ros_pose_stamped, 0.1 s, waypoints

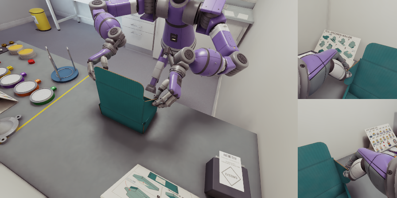R 673 -121 978, 57 48 -66, 74 -66 15, 0, tips 16 40 123, 21 55 126, 4 52 124, -13 49 122. L 672 140 979, 58 -47 -67, -73 -67 -16, 0, tips 16 -40 124, 20 -56 126, 4 -51 124, -12 -47 121. Base. Camera 1008 248 1378, -63 -25 -74, -44 89 8
right_pose: {position: {x: 0.6734, y: -0.1207, z: 0.9781}, orientation: {x: -0.819, y: -0.401, z: -0.398, w: 0.100}}
right_gripper: {position: 0.0000}
right_thumb: {thumb_x: 0.0162, thumb_y: 0.0401, thumb_z: 0.1234}
right_index: {index_x: 0.0207, index_y: 0.0555, index_z: 0.1256}
right_middle: {middle_x: 0.0045, middle_y: 0.0515, middle_z: 0.1238}
right_ring: {ring_x: -0.0125, ring_y: 0.0488, ring_z: 0.1218}
left_pose: {position: {x: 0.6720, y: 0.1403, z: 0.9792}, orientation: {x: 0.822, y: -0.397, z: 0.397, w: 0.097}}
left_gripper: {position: 0.0000}
left_thumb: {thumb_x: 0.0162, thumb_y: -0.0403, thumb_z: 0.1243}
left_index: {index_x: 0.0201, index_y: -0.0561, index_z: 0.1261}
left_middle: {middle_x: 0.0044, middle_y: -0.0514, middle_z: 0.1237}
left_ring: {ring_x: -0.0118, ring_y: -0.0469, ring_z: 0.1208}
base: {forward: 0.0000, left: 0.0000, turn_left: 0.000}

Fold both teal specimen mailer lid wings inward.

right_pose: {position: {x: 0.6582, y: -0.0916, z: 0.9670}, orientation: {x: -0.859, y: -0.290, z: -0.415, w: 0.073}}
right_thumb: {thumb_x: 0.0164, thumb_y: 0.0515, thumb_z: 0.1188}
right_index: {index_x: 0.0203, index_y: 0.0461, index_z: 0.1221}
right_middle: {middle_x: 0.0039, middle_y: 0.0499, middle_z: 0.1233}
right_ring: {ring_x: -0.0125, ring_y: 0.0487, ring_z: 0.1218}
left_pose: {position: {x: 0.6569, y: 0.1108, z: 0.9680}, orientation: {x: 0.861, y: -0.285, z: 0.416, w: 0.071}}
left_gripper: {position: 0.0010}
left_thumb: {thumb_x: 0.0164, thumb_y: -0.0531, thumb_z: 0.1196}
left_index: {index_x: 0.0201, index_y: -0.0451, index_z: 0.1223}
left_middle: {middle_x: 0.0039, middle_y: -0.0502, middle_z: 0.1232}
left_ring: {ring_x: -0.0122, ring_y: -0.0477, ring_z: 0.1213}
base: {forward: -0.0001, left: 0.0001, turn_left: 0.000}
